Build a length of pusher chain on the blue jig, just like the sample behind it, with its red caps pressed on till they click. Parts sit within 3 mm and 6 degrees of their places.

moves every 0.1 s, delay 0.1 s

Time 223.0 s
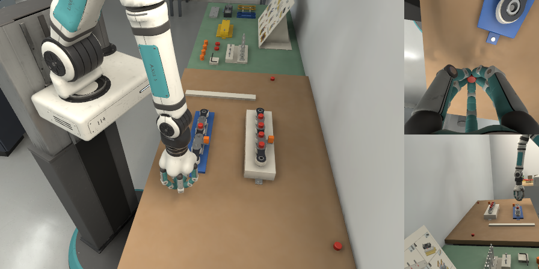C543 R480676390500600499568499427015t500485646i514496646m509512646r491513646l485496646e457515401

R515488547501502499500
R514488548501502499500
R511488549501502500500
R510488549501502500500
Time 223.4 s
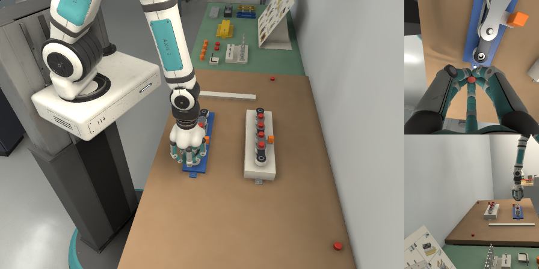C543 R486671411500600499566499425015t500485646i514496646m509512646r490513646l486495646e455512416

R511488548501502500500
R512490547
R512494545501502500500
R510501537
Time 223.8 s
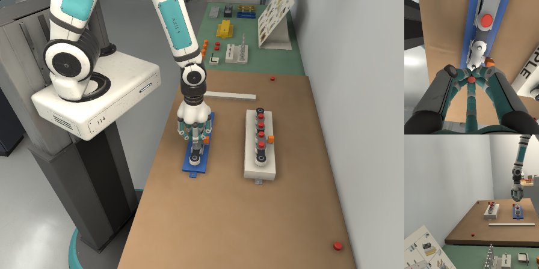C543 R491667431500600499564499423015t500485646i514496646m509512646r490513646l486495646e453510427

R507507527
R504511515i486503492m490488491r510489492
R501514506
R500510501501501499500
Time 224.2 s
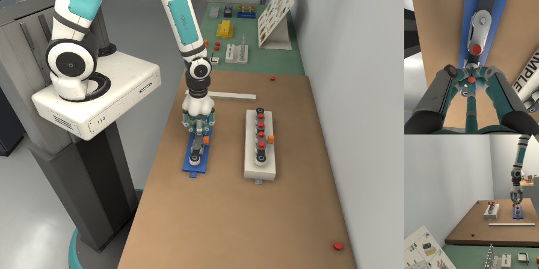C543 R493671439500600499563499423015t500485646i514496646m509512646r490513646l486495646e457513432

hold
hold
hold
hold
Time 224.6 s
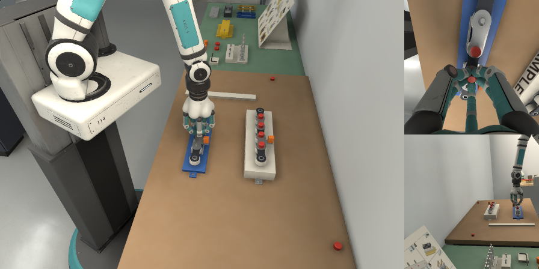C543 R493673439500600500563499422015t500485646i514495646m509512646r491513646l486495646e459514432

R499500499501499500500
R498501499
R498503500
R499504500
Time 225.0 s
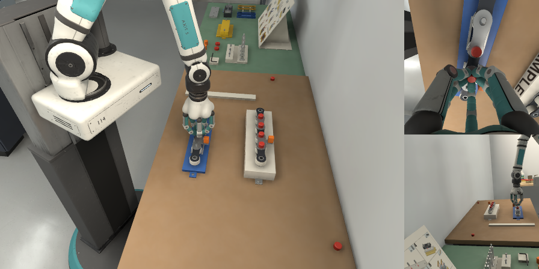C543 R493674439500600500563500423015t500485646i514495646m509512646r491513646l486495646e460514432

R499505500
R499505499
R499505499
R499505500
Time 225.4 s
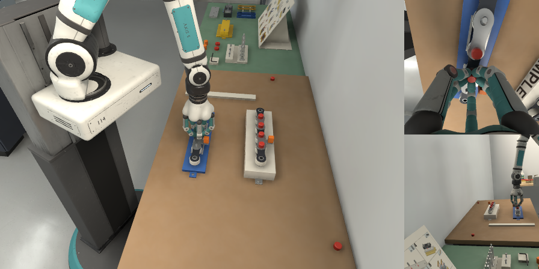C543 R493676439500600500563500423015t500485646i514495646m509512646r491513646l486495646e462516433

R498505500
hold
hold
R499501499500500501500t500507496i490503494m492491494r507492494l512503494
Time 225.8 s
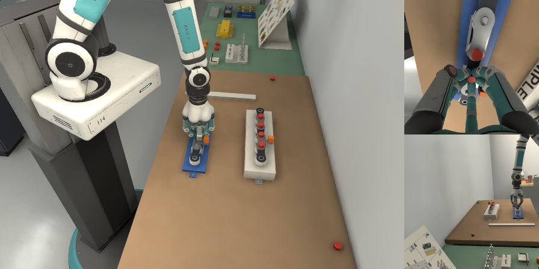C543 R493677439500600500563500423014t500485646i514495646m509512646r491513646l486495646e463517433

R499500499499500501500t500502499i496501498m497497498r503497498l504501498
Rt500499500i501500500m500501500r500501500l499500500
Rm500501500
R498500499m500501500r500501500
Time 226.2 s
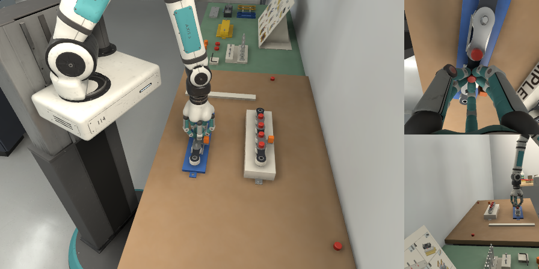C543 R493677439499600499563500423018t500483646i515495646m510513647r490514646l484495647e463517433

Rt500499500i501500500m500501500r499501500l499500500
Rt500497500i502499500m501502500r498502500l497499500
Ri503499500m502503500
Rr499501500
R499498499
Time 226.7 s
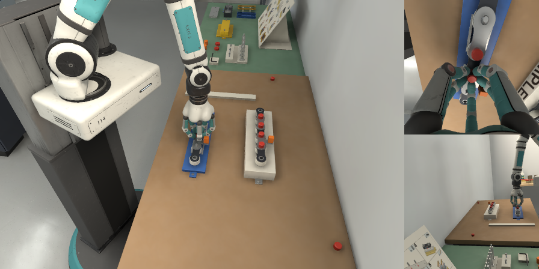C543 R493677439499600499563500423023t500481646i518494646m512515646r488516646l481494647e463517433

R502492497500499500500t500496500i506498500m503505500r498504500l496499500
R506484493500498500500t500493500i508497500m504506500r495507500l493498500
R514481484500496500500t500490500i510497500m506508500r494509500l490497500
R521482475500494500500t500489500i511496500m506509500r493509500l489496500
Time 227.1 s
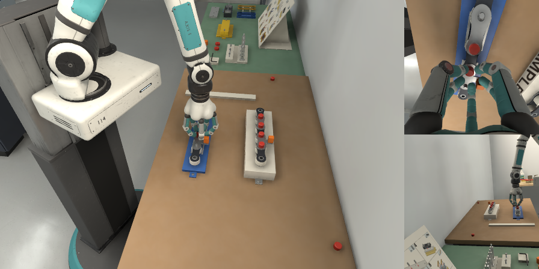C543 R495673437499600499565500424033t500475646i524492646m515520646r486520646l477493646e461515432

R526485470500493500500t500488500i511496500m507510500r493510500l488496500
R527489469500492500500t500488500i511496500m507510500r493510500l488496500
R528493468500491500500t500489500i511497500m507510500r493510500l488496500
R528497467500491500500t500489500i511497500m507510500r493510500l489496500
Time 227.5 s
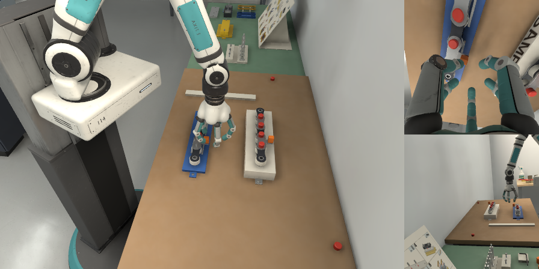C543 R507667424499600500573501432062t500460646i536488646m523531646r477531646l463488647e459514424

R528499467500492500500t500489500i512497500m507510500r493509500l489496500
R528499467499492499500t500489500i512496500m507509500r493509500l489497500
R528499467499491499500t500489500i511496500m507509500r493509500l489497500
R527499467500491500500t500489500i511496500m507509500r493510500l489496500
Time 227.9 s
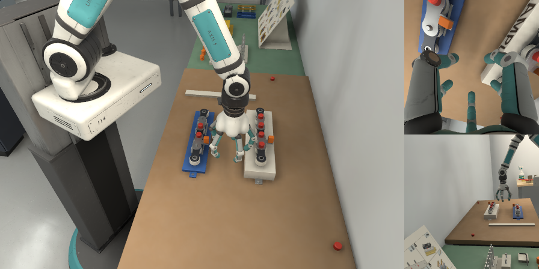C543 R520667410499600500582501442090t500446646i550484646m531543646r469542646l450484647e465518417

R528499467500492500500t500489500i511496500m507510500r493510500l489496500
R529499467499492499500t500489500i511496500m507513500r493510500l489496500
R529501467499492500500t500491500i510497500m509518500r494508500l490497500
R528501467500492500500i506498500l494498500
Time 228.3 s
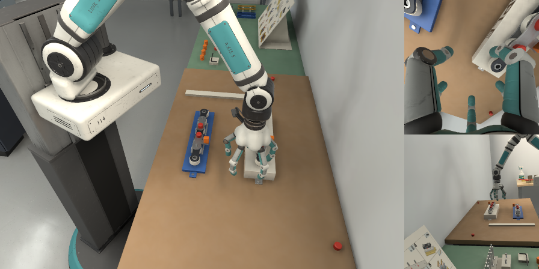C543 R533667396499600500589501454118t500432647i563479647m539553647r460554647l437479647e471523410

R528499467500491500500m502503500
R529498467499492499500i501504500m500499500
R532500466499493498500i499513501
R530505466499493499500i497513501
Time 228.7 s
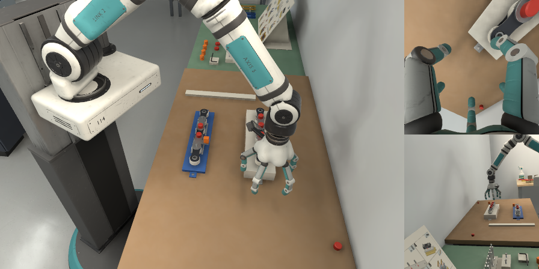C543 R548667380499600500595501468127t500429647i569475646m543559646r458558646l433478647e478534402

R528507467499493500500i499503500
R527506468500492499500
R526506468500492499500
R527507468499492499500
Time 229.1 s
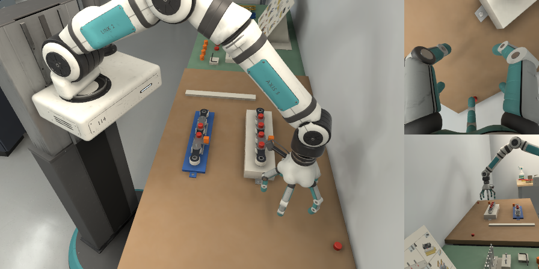C543 R559670368499600500598501478127t500429647i568479646m543558646r458558646l433478647e484543397

R527508468499492499500
R526508469500492499500
R524506472500493499500
R520505476500494499500
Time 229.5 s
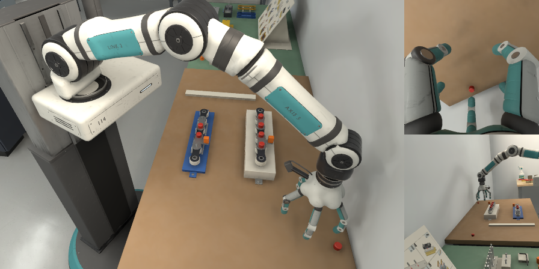C543 R572674354499600500600501490127t500429647i568479646m543558646r458558646l433478647e489559390

R514504483499495500500
R509502489499497500500
R504500494
hold
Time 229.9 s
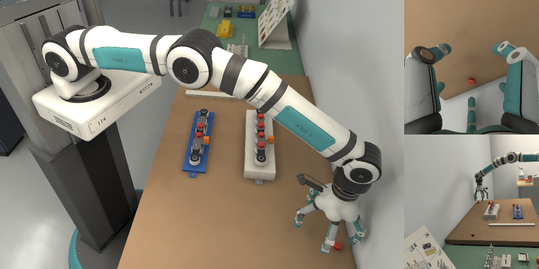C543 R578676348499600500600501496127t500429647i568479646m543558646r458558646l433478647e492574387

R499499499500500499500
hold
R498500500
R498507501
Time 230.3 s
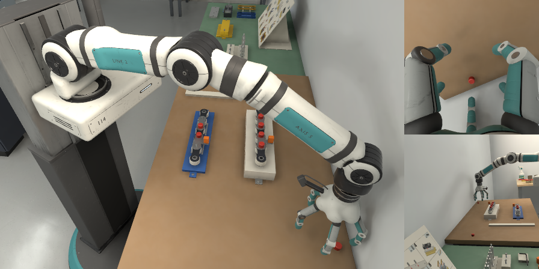C543 R578676347499600500600501496127t500429647i568479646m543558646r458558646l433478647e492575387

R498515501501500499500
R497521500
R498521500
R498517501
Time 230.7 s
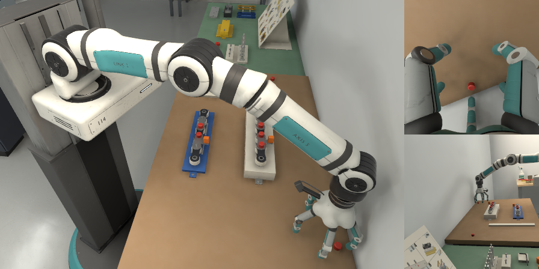C543 R578683347500600501600500496127t500429647i568479646m543558646r458558646l433478647e492578386

R498511501
R498505500
hold
hold
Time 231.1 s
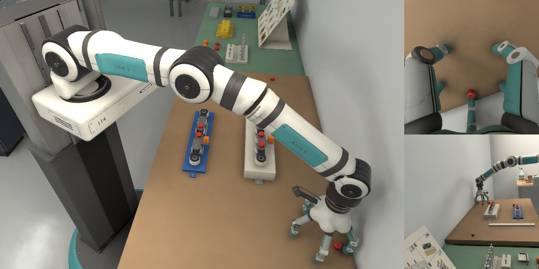C543 R578688348500600501600500496127t500429647i568479646m542558646r458558646l433478647e493582386

Rt500501500i497500500m498498500r501498500l501500500
Rt500505500i494501500m496495500r503496500l504501500
Rr503496500
Ri494502500m497495500r503496500l504502500
Rt500502500i494502500m497495500r503496500l504502500
Rt500502500i494502500m497495500r503496500l504502500
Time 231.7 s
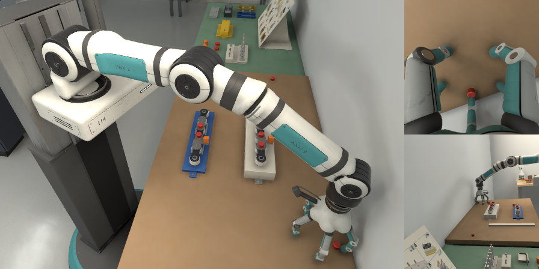C543 R578688348500600501600500496116t500433647i561480646m538553646r461553646l437479647e493582386

Rt500503500i494502500m496495500r503496500l504501500
Rt500503500i495502500m497496500r503496500l504501500
Rt500504500i495502500m497496500r503496500l505501500
Rt500504500i495502500m497496500r503496500
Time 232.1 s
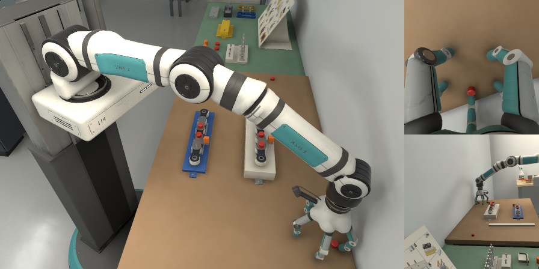C543 R578688348500600501600500496105t500437647i554482646m535547646r465548646l441481647e493582386

Rt500504500i495502500m497496500r503496500l505502500
Rt500505500i495501500m497496500r503496500l505502500
Rt500505500i496501500m497496500r503496500l505502500
Rt500505500i496501500m497496500r503496500l505502500
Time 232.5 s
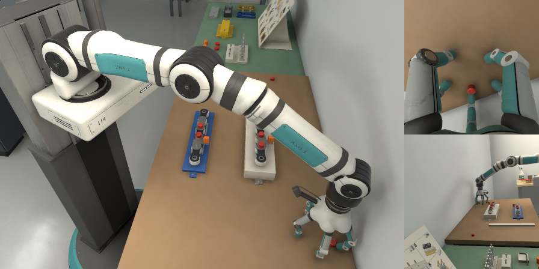C543 R578688348500600501600500496093t500443647i548484646m531542646r468543646l448483647e493582386

Rt500505500i496502500m497496500r503496500l505502500
Rt500505500i496502500m497496500r503496500l505501500
Rt500505500i496501500m497496500r503496500l505501500
Rt500505500i496501500m497496500r503496500l505501500
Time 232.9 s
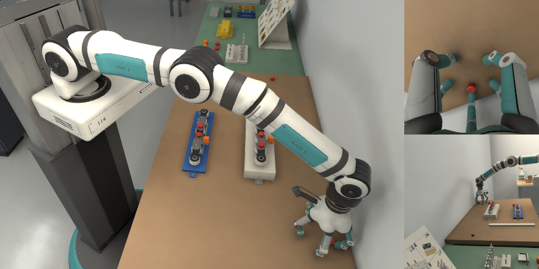C543 R578688348500600501600500496082t500449647i544486646m528538646r471539646l453485647e493582386

Rt500505500i496501500r503496500l505502500
Rt500505500i496501500m497497500r503496500l505502500
Rt500505500i496501500m497497500r503496500l505502500
Rt500505500i496501500m498497500r503496500l505502500
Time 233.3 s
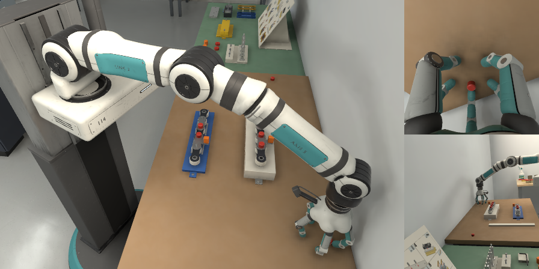C543 R578688348500600501600500496070t500456647i539487646m524534646r475534646l459487647e493582386

Rt500505500i496501500m498496500r503496500l505502500
Rt500505500i496501500m498496500r503496500l505502500
Rt500505500i496501500m498497500r503496500l505502499
Rt500505500i496501500m497497500r503496500l505502499
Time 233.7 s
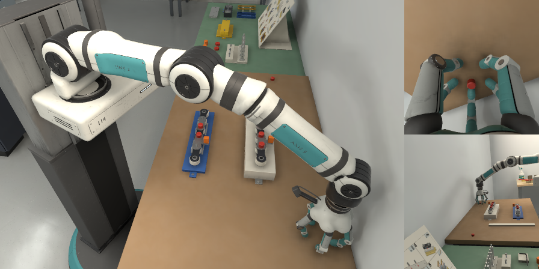C543 R578688348500600501600500496060t500461647i535488646m522530646r478530646l464489647e493582386

Rt500505500i496502500m497497500r503496500l505501500
Rt500505500i496502500m498497500r503496500l504501500
Rt500505500i496501500m498497500r503496500l504501500
Rt500505500i496501500m498497500r503496500l504501500
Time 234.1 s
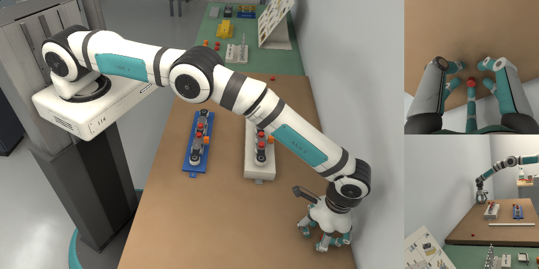C543 R578688348500600501600500496047t500469647i530490646m519526646r482525647l470490646e493582386

Rt500505500i496501500m498497500r503496500l504501500
Rt500505500i496501500m498497500r503496500l504501500
Rt500505500i496501500m498497500r503496500l504501500
Rt500505500i496501500m498497500r503496500l504501500
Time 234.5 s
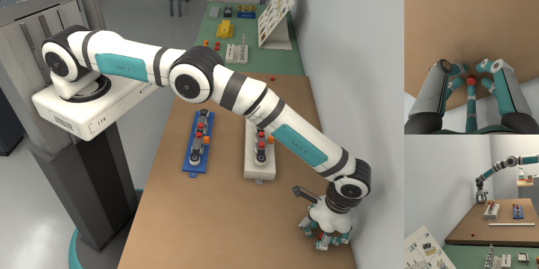C543 R578688348500600501600500496036t500475647i525491646m517523646r485520647l475492646e493582386

Rt500505500i496502500m498497500r503496500l504502500
Rt500505500i496502500m498497500r503496500l504502500
Rt500505500i496502500m497497500r503496500l504502500
Rt500505500i496501500m497496500r503496500l505501500
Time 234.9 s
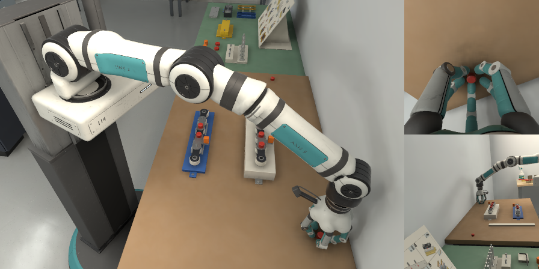C543 R578688348500600501600500496027t500480647i521493646m515520646r488516647l479493647e493582386

Rt500505500i496501500r503496500l505501500
Rt500505500i496501500m498496500r504495500l505501500
Rt500500499i496501500m497496500r501499499l505502500
Rt500499499i495501500m497496500l505502500
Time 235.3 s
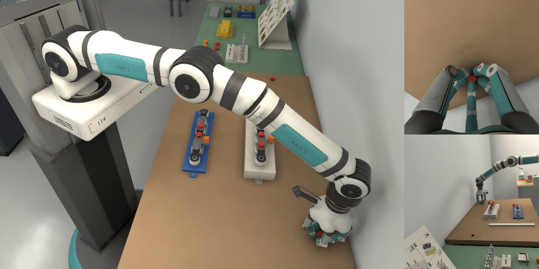C543 R578687348500600500600500496019t500485647i517494647m512516647r490513648l484495647e493582386

Ri495502500m497496500l501500499
Rt500501499i498501499m499499499r502497498l503501498
Rt500506498i493503496m496494496r505492496l508503496
Rt500509496i489504493m494491493r508489493l513504493
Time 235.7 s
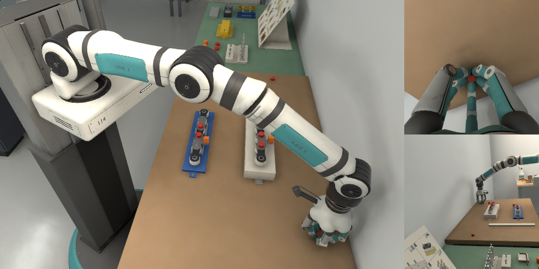C543 R578688348500600501600500496018t500484646i515495647m510514647r490514647l485495647e493582386

hold
Rm494492495r507490494
Ri490504494
hold
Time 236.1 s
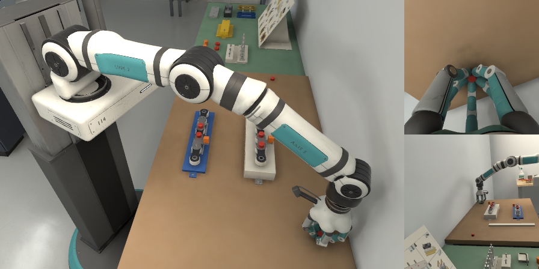C543 R578688348500600501600500496015t500485646i515495647m509514646r491513647l486495647e493582386

Rm495492495
hold
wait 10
R494490504499499500500
R488483509499498500500i491505495m495493496r507489494l511504494
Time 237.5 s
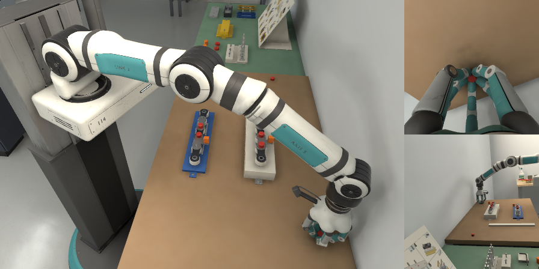C543 R577688348500600500600500497015t500485646i515495646m510513646r491513647l486495647e493579386

R479483518500496500500i490505494m495492495r507489493l512505493
R471489526500495500500
R466491531500495500500
R462491534500494501500t500509495i489505493m494491495r508487492l514504492
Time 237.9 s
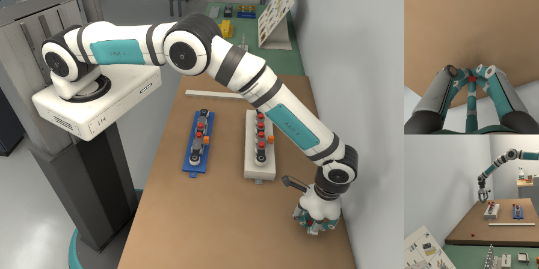C543 R568682357501600499600499503015t500485646i515495647m510513646r492513647l486496647e489558391

R459491536501493501500t500510495i487506492m493490494r509486491l515505491
R459491537501493501500t500510494i486506492m492489493r509486490l516505491
R459491537500493501500r509485490
R459492536500493500500
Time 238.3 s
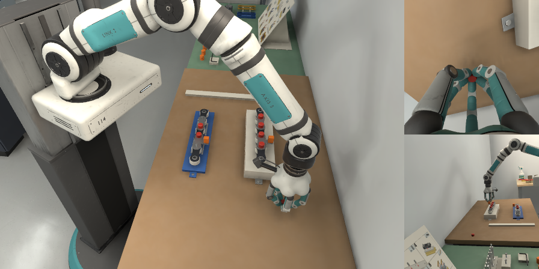C543 R551678372500600499599500513015t500486646i515495646m510514646r492513647l487496646e482540398

R459492536501493500500
R459491536501494501500
R460491537500494501500
R460491537500493501500
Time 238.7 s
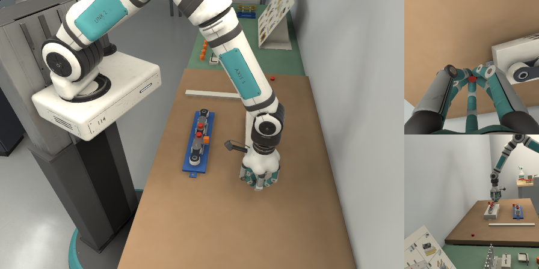C543 R533675388500600499597500522015t500486646i515495646m510513646r492513647l487496647e474528406

R459491536501493500500
R459491536501493500500
R460492536500493501500
R460492537500493501500
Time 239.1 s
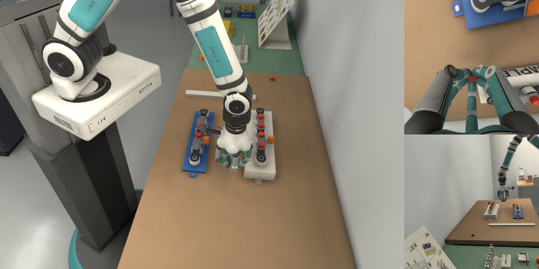C543 R515671404500600499594500533015t500486646i515495646m510513646r492513647l487496647e465518414

R460492537501493500500
R460492536501494500500
R464495532501494501500
R470499527501495501500
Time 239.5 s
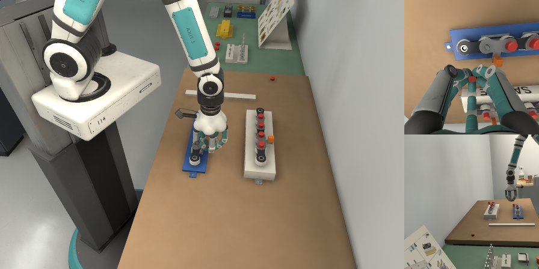C543 R500668418500600499591500541015t500486646i515495646m510513646r492513647l487496647e458513420

R479506518500497500500
R489513508500498500500
R496512502t501510494i487507492m493489493r510485489l515506490
R499505500
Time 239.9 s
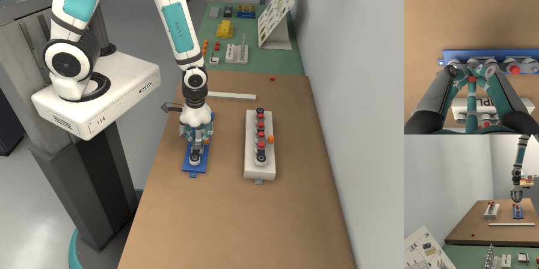C543 R491671426500600499589500546015t500486646i515495646m510513646r492513647l487496647e457512425

Rt501510494
Rt501509495i488506493l515505491
hold
R499501500t501509495
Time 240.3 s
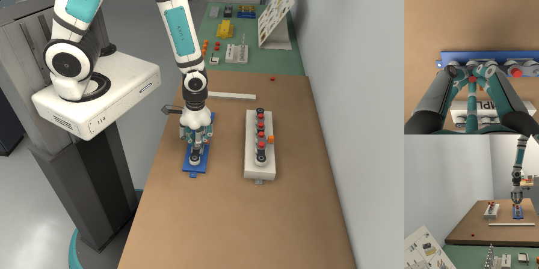C543 R491672426500600499589501546015t500486645i515495646m510513646r492513646l487496646e459513425

R500503500501501499500t501509495i487507492r509484490
R500504500t501509495m492489493
R499504499t501509495
R499505499t501509495r509484489
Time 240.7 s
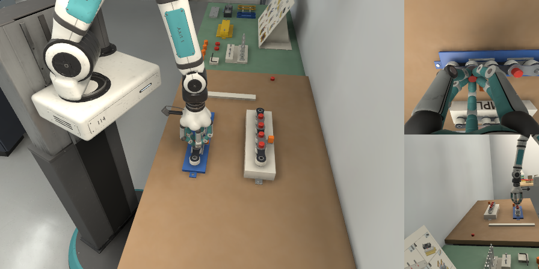C543 R491674426500600500589500545015t500486645i515495647m510513646r492513647l487496646e460514425

R499505500t501509495
R499505500t502509495
R499505500t502509495
R499505499t502509495
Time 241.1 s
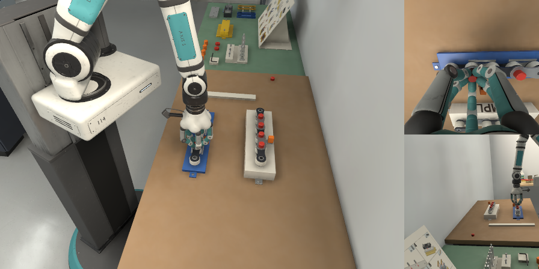C543 R491676426500600500589500545015t500486646i515495647m510514646r492513646l487496646e462516425

Rt502509495i488506493
R499504500t502509495
Rt502510495
Rt502510495
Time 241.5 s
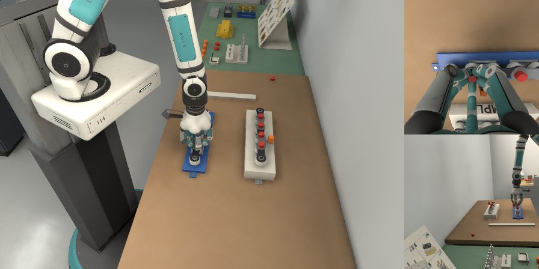C543 R491677426500600500589499545014t500486646i515495646m510513646r492513646l487496646e463516425

Rt502509495r508485490l514505492
R499502499t501504497i495503497m496495497r504493495l507502496
R499500499500500501500t500500499i499500500m500499500r501500500l501500500
R499499499t500499500i501500500m500501500r500501500l499500500
Rm500501500
Rm500501500r499500500
